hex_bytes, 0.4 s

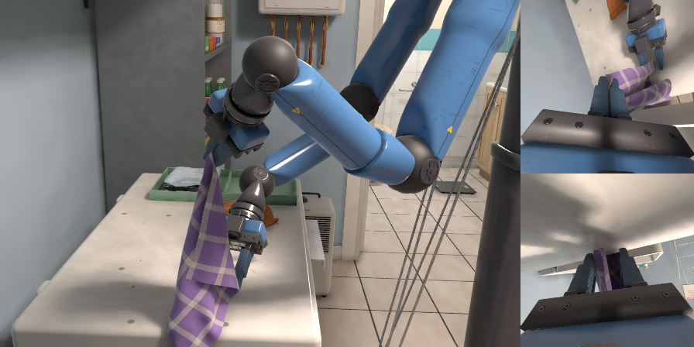R -55 469 878, -25 62 -75, 95 -1 -33, 39. L -69 225 843, -37 73 58, 57 67 -48, 6. Base. Camera 502, 1 29 96, 100 -2 0

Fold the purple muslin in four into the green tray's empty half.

7D57E7830800800800E4B800800800800800800FFB800800800
